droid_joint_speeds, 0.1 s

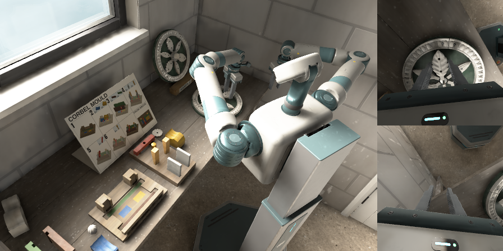R joints 106 78 -110 114 -89 85 -127, 485 -483 87, 0 0 -100, 30 96 0, 41. L joints 97 -16 -110 62 107 -74 157, 592 -220 52, 0 0 -100, -99 13 0, 50. Torso joints 689. Base. Camera -373 756 1116, 57 -42 -71, -53 -84 7

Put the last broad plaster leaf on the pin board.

[0.00, 0.00, 0.00, 0.00, 0.00, 0.00, 0.00, 0.68, 0.00, 0.02, 0.00, 0.03, -0.01, 0.01, 0.01, 0.68, 0.000, 0.000, 0.000, 0.00]
